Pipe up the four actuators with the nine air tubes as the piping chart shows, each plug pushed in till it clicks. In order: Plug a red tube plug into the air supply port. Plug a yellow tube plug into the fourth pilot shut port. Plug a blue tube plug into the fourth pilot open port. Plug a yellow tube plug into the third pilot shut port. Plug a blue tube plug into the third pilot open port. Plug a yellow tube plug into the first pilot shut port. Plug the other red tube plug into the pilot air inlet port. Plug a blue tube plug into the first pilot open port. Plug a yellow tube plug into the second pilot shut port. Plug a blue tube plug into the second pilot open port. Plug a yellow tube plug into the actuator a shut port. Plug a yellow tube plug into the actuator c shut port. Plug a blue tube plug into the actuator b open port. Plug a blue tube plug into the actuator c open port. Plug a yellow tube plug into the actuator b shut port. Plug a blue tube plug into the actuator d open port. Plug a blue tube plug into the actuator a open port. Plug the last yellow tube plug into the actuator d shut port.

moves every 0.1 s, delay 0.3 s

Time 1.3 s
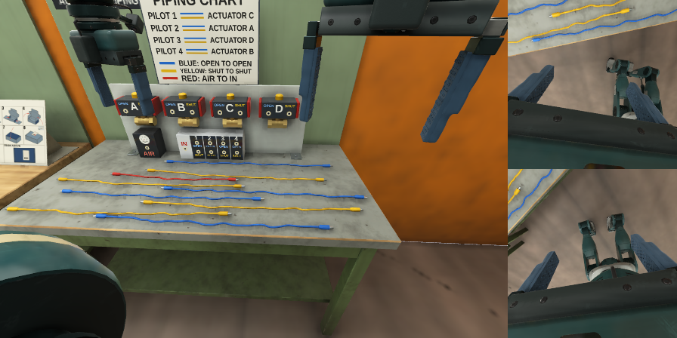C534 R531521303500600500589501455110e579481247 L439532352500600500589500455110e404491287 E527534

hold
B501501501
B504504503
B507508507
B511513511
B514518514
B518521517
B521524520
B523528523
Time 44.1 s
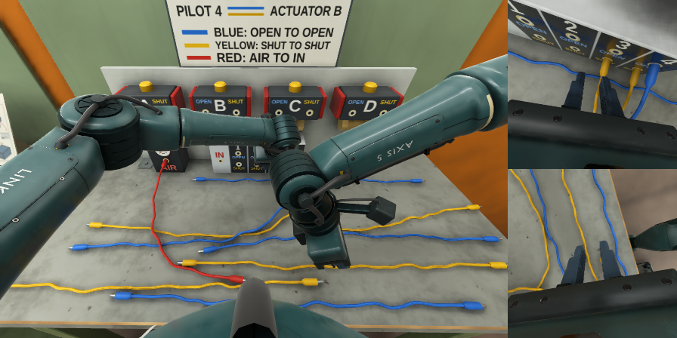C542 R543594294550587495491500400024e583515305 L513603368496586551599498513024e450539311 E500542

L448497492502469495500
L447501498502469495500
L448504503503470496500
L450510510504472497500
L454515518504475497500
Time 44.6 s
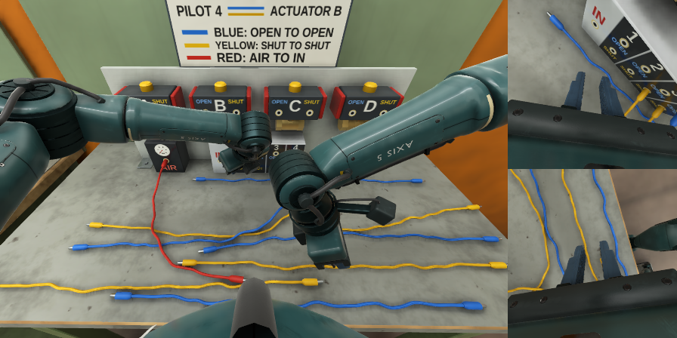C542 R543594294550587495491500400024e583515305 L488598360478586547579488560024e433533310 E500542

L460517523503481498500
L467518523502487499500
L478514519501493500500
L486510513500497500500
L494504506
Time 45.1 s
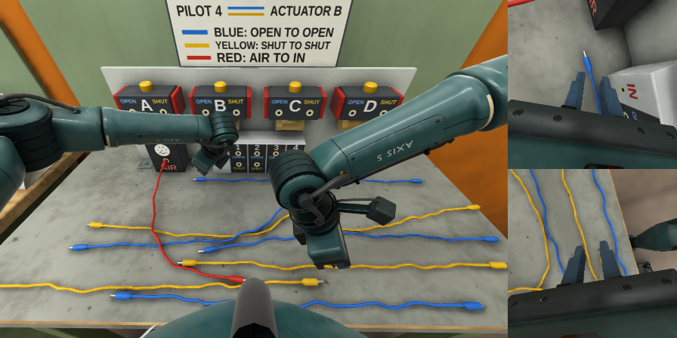C542 R543594294550587495491500400024e583515305 L463605368464585538545480587024e422537308 E500542

L498501502
hold
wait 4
L501500499
hold
hold
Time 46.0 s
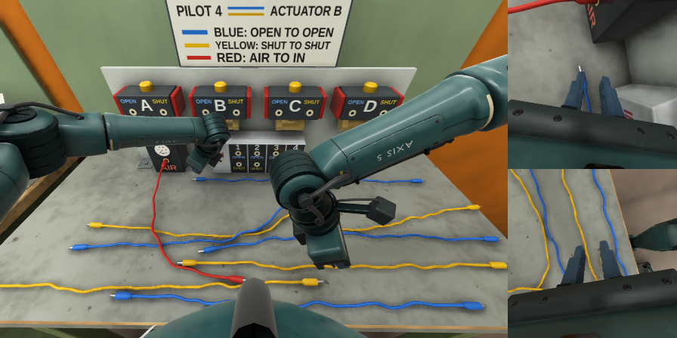C542 R543594294550587495491500400024e583515305 L458608372462585537541480589024e422540308 E500542

hold
L500505500500500500503
L500511499500500500508
L500518499500499500500
L500521499
L500520499
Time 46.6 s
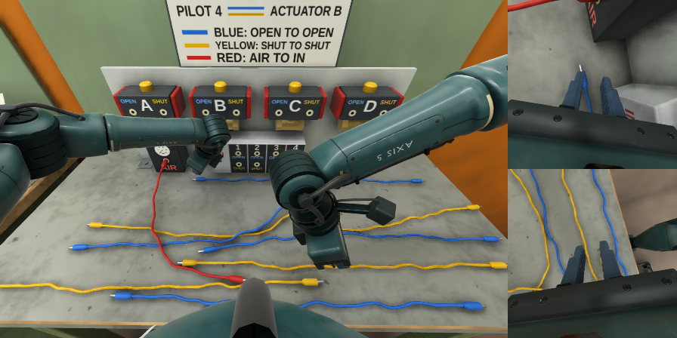C542 R543594294550587495491500400024e583515305 L458610372462585537541480589031e422541308 E500542

L499518499501500500500
L500514500
L500510500500500500469
L500505500
hold
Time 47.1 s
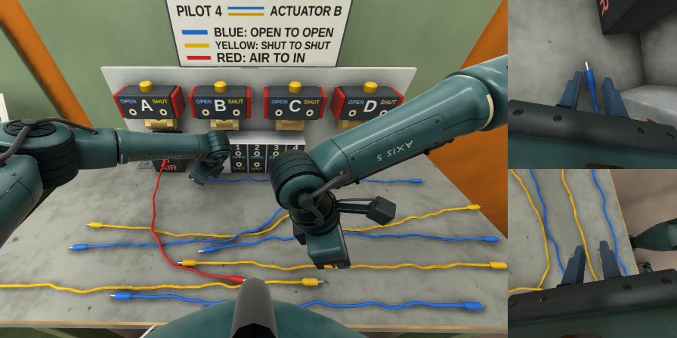C542 R543594294550587495491500400024e583515305 L458620371462585537540479589032e424546308 E500542

hold
hold
hold
hold
hold
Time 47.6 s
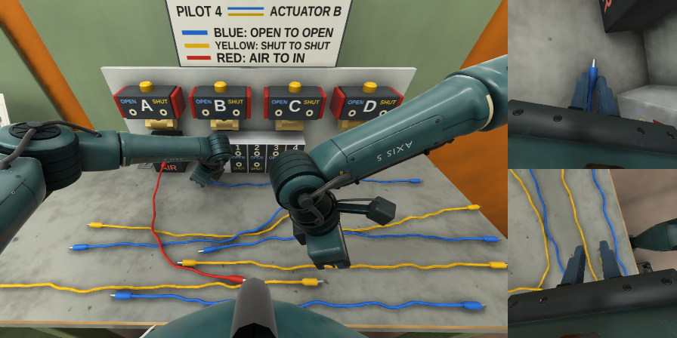C542 R543594294550587495491500400024e583515305 L458621371461584537540479589013e424547308 E500542

L499499498
L499493495
L501481491499501500500
L506471486499504500500
L515466479498508501500
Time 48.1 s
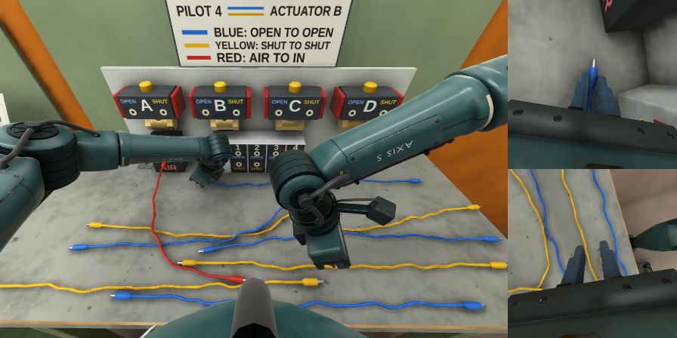C542 R543594294550587495491500400024e583515304 L458620371462585537540479589013e424547308 E500542

L524464474498513502500
L537467474497520502500
L546472476495526503500
L553477483495531505500
L558481490496533505500
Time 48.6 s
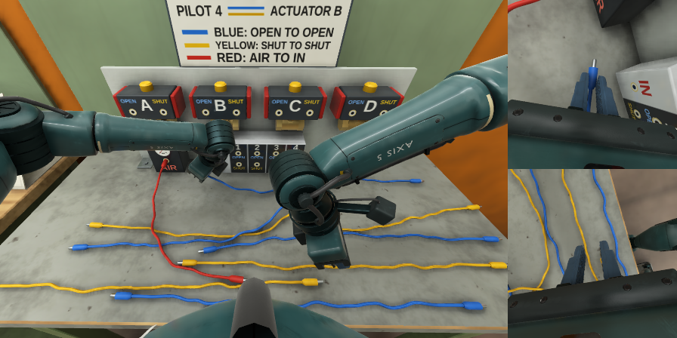C542 R543594294550587495491500400024e583515305 L466604361467585541554481582013e419538307 E500542

L560485498496534505500
L561486503497534505500
L559488506498531505500
L555491509499527505500
L545500513499520504500
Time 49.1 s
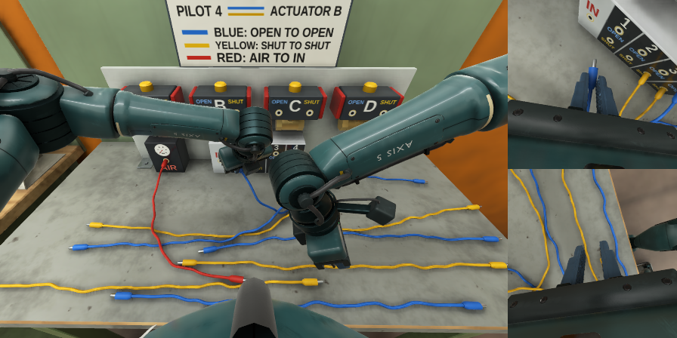C542 R543594294550587495491500400024e583515305 L496593355486586549592493539013e431530309 E500542

L534510516500513502500
L520519517500507500500
L509523516
L502520513
L500515508501500500500
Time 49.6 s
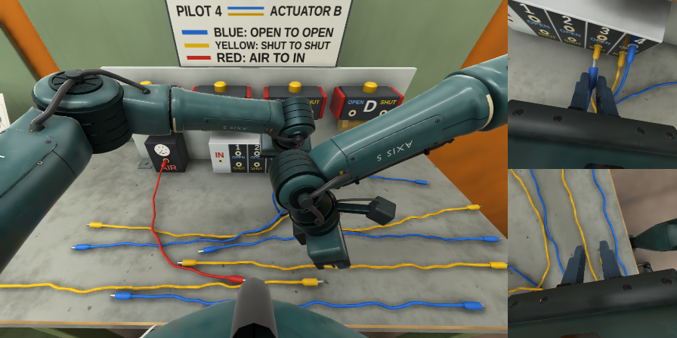C542 R543594294550587495491500400024e583515305 L520593361499586550600500502013e449531311 E500542

hold
hold
L500500500
hold
L499501501
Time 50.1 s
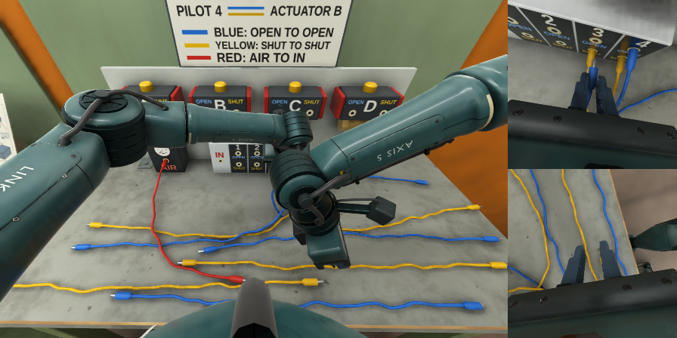C542 R543594294550587495491500400024e583515305 L521601366500586551600500500013e453537311 E500542

L497500505500502500500
L496500511501504500500
L496500513501504500500
L498500512501503500500
L499500511
L500500509
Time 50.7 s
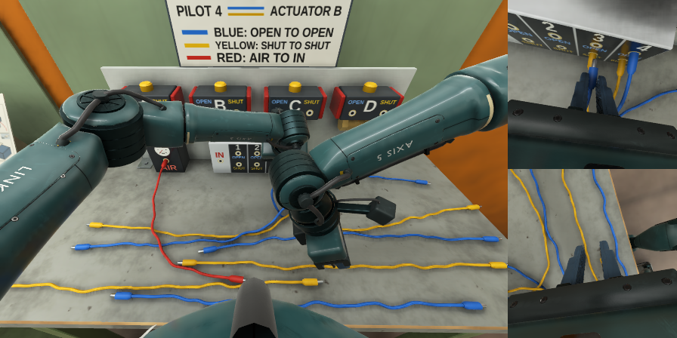C542 R543594294550587495491500400024e583515305 L520601368501586551600500498013e452537311 E500542

L500500507
L500500505
L500500504
hold
hold
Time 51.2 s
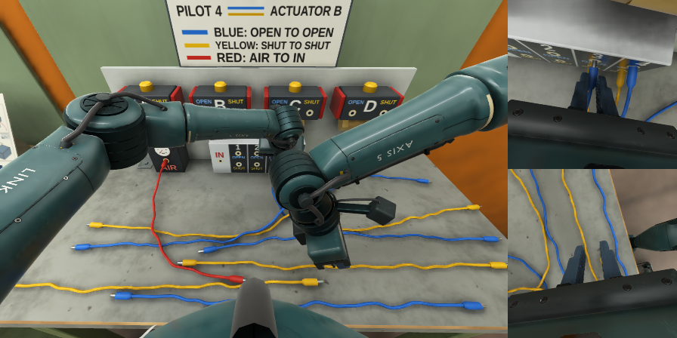C542 R543594294550587495491500400024e583515305 L519601373503585552600500495013e453538311 E500542

L500500508
L500500512
L500500514
L500499516
L500499515
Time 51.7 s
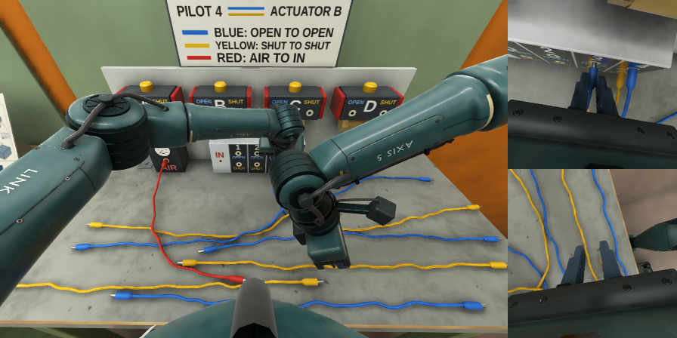C542 R543594294550587495491500400024e583515305 L520601375502586551600500495013e454538311 E500542

hold
L500499506
L500499501
L500499500
hold
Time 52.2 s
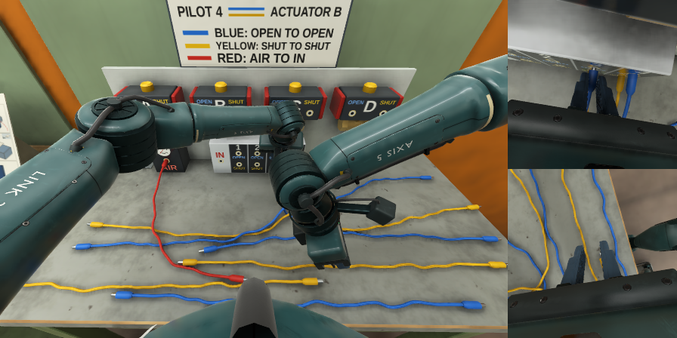C542 R543594294550587495491500400024e583515305 L520601377502587549600501496013e456539311 E500542

hold
hold
L501500501501500500510
hold
hold
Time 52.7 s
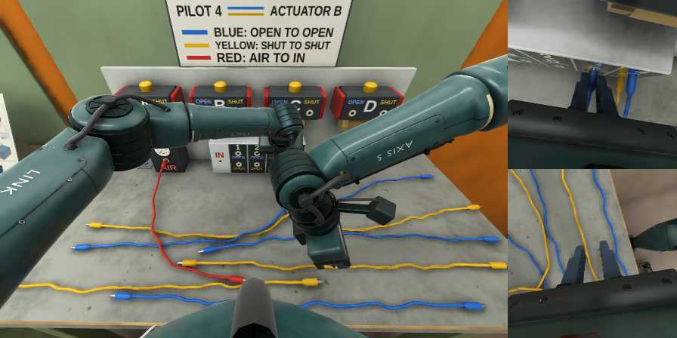C542 R543594294550587495491500400024e583515305 L519601376502586552600500495013e454539311 E500542

hold
hold
hold
hold
L499503500500498500500
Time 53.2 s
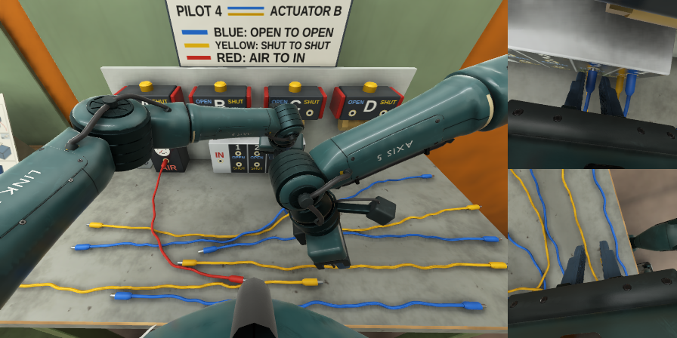C542 R543594294550587495491500400024e583515305 L520601376502585552600500495023e454539311 E500542

L499506499500497500477
L500505499499497500500
hold
L500500500500500500500
hold
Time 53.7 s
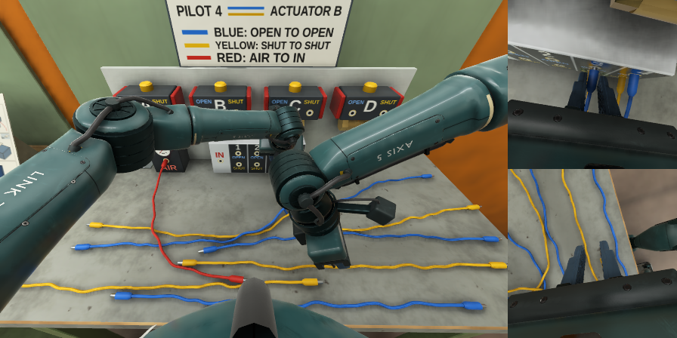C542 R543594294550587495491500400024e583515305 L519603376501585552600500498014e455539311 E500542

hold
L500500500499499500500
L501500500498498500500
L501500503498498500500
L500500507
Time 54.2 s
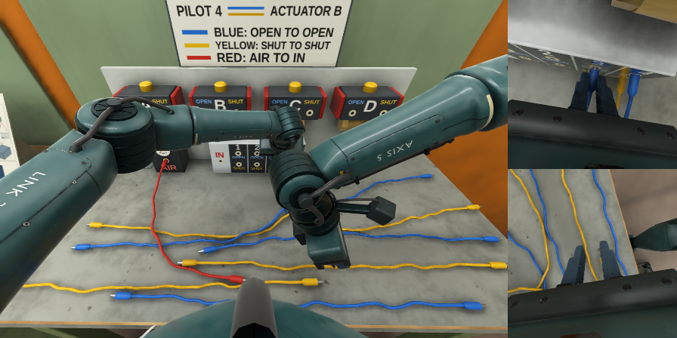C542 R543594294550587495491500400024e583515305 L519603376501585552600500499013e455540311 E500542

L500500511
L500500514
L500500513
L500500512
hold
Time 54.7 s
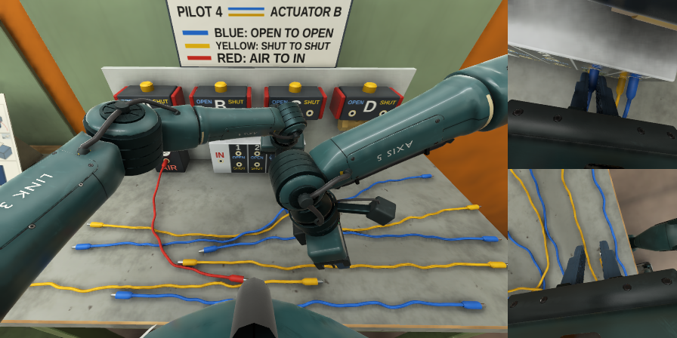C542 R543594294550587495491500400024e583515305 L520602377499587549600500501013e458540311 E500542

L500500511
L500500505
L500501499
L500501498
L500500498
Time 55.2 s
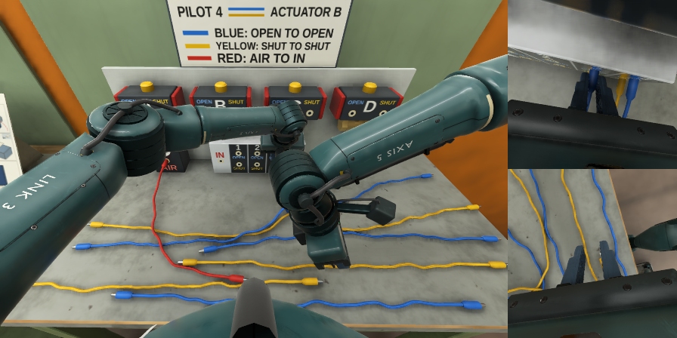C542 R543594294550587495491500400024e583515305 L520602377499588548600501501013e459541311 E500542

hold
hold
L500500499500500500510
L501499500
L500495498
L499491494
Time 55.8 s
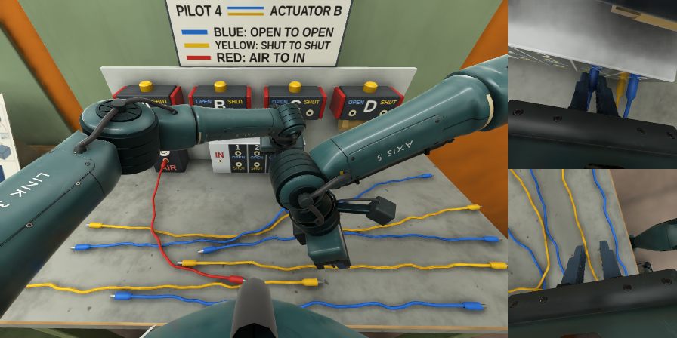C542 R543594294550587495491500400024e583515304 L519602377500586550600500501013e457540310 E500542

L492485487500497500500
L484482480500494500500
L470481474500488500500
L457483470499483500500
L445487469499478500500
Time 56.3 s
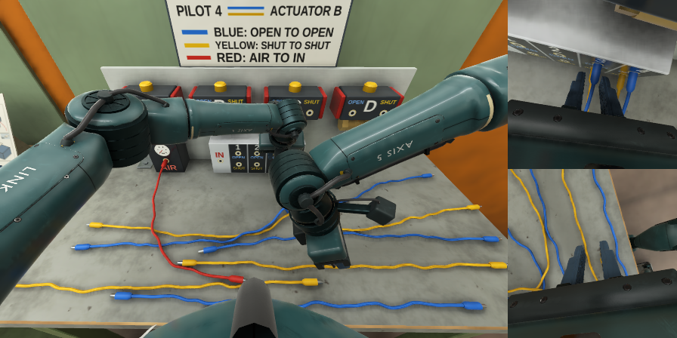C542 R543594294550587495491500400024e583515305 L517598373498586550600500504023e454537311 E500542

L437491468500475500500
L433494467500473501500
L432496466500473501500
L432498465500473500500
R499500500 L432499464499473500500
